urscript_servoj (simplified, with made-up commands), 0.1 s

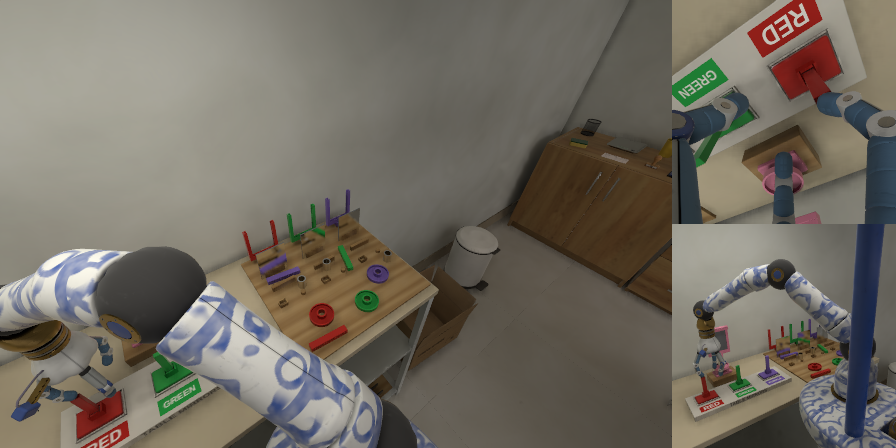R joints -34 42 8 77 -5 60 13, 488 354 998, 1 3 -100, 87 49 2, 67, tips 0 -42 147, 35 20 147, -36 21 146. Torso joints 584. Base. Camera 7 100 1618, 62 -45 -65, -59 -81 0
servoj([-0.5962, 0.7272, 0.1390, 1.3489, -0.0868, 1.0497, 0.2290])
rq_move(135)
set_thumb([0.000, -0.042, 0.147])
set_index([0.035, 0.020, 0.147])
set_middle([-0.036, 0.021, 0.146])
set_torso([0.584])
set_base([0.000, 0.000, 0.0000])

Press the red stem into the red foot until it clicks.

servoj([-0.6104, 0.7179, 0.1290, 1.3241, -0.1011, 1.1052, 0.2394])
rq_move(121)
set_thumb([0.000, -0.041, 0.147])
set_index([0.045, 0.027, 0.150])
set_middle([-0.036, 0.020, 0.146])
set_base([0.000, 0.000, -0.0001])
